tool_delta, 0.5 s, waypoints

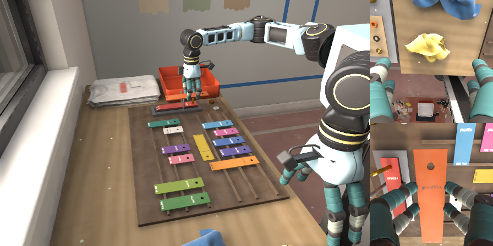R 22 499 1003, 0 100 -1, 22 -1 -98, 35, tips 19 -26 131, 19 25 131, -19 26 131, -19 -26 131. L 216 362 313, 0 100 0, -25 0 97, 112, tips 19 66 131, 19 -66 131, -19 -66 131, -19 66 131. Base. Camera 1434, -1 54 84, 100 1 0

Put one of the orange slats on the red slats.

R482403517501499500485t500508498i500487497m500488497r500513496 L500500500 B500500500
